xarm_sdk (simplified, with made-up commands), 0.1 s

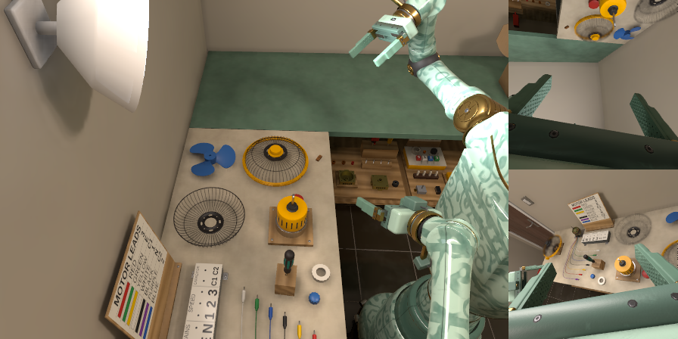R 345 -356 1386, 73 46 -50, 31 -88 -36, 110. L 337 -8 1222, 32 -80 -50, 94 19 29, 110. Base. Camera 620 540 1964, 2 -66 -75, -100 0 -2
right.set_servo_cartesian([345.3, -355.6, 1386.2, -144.2, -52.2, -10.3])
right.set_gripper_position(850)
left.set_servo_cartesian([337.2, -8.3, 1221.8, 149.8, 54.6, 76.2])
left.set_gripper_position(850)
base.move(0.0, 0.0, 0.0)

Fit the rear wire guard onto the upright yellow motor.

right.set_servo_cartesian([345.4, -356.8, 1385.8, -144.1, -52.2, -10.3])
left.set_servo_cartesian([337.5, -9.5, 1221.7, 149.8, 54.6, 76.2])
base.move(25.5, -56.1, 1.1)
